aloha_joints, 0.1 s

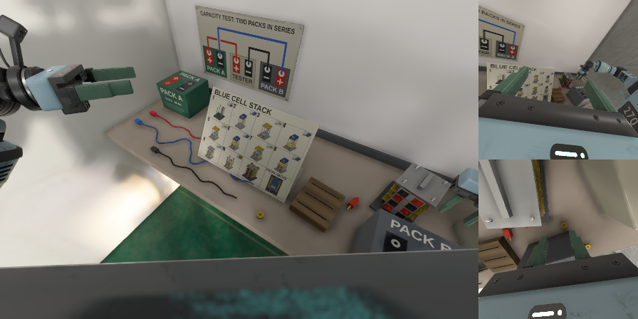R joints 97 94 -103 104 87 -78 -126, 303 -562 162, -4 0 -100, -68 -73 3, 42. L joints 43 46 -10 113 -66 58 -23, 455 192 455, 32 -95 -7, -92 -33 23, 110. Torso joints 513. Base. Camera 96 -3 635, 66 -2 -75, -4 -100 0
[0.759, 0.811, -0.172, 1.970, -1.157, 1.005, -0.398, 1.00, 1.694, 1.639, -1.801, 1.815, 1.514, -1.362, -2.206, 0.38, 0.513, 0.000, 0.000, 0.000]

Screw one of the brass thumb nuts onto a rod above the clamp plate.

[0.761, 0.811, -0.173, 1.969, -1.157, 1.005, -0.398, 1.00, 1.602, 1.604, -1.865, 1.738, 1.587, -1.264, -2.342, 0.38, 0.513, 0.000, 0.000, 0.000]
